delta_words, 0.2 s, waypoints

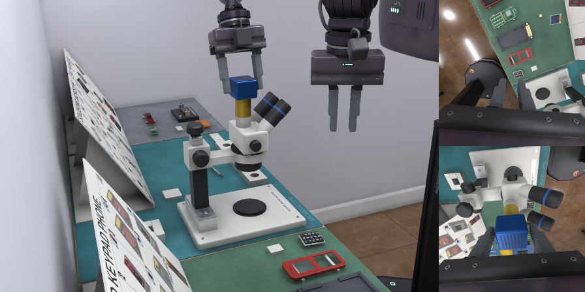R 37 276 967, 9 94 -33, 94 2 33, 62. L 195 285 746, 1 100 1, -99 0 17, 20. Base. Camera 595, -2 39 92, 100 4 0

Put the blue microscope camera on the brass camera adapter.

R left 2 up 25 away 14 tipaway 0 L right 0 B500500500
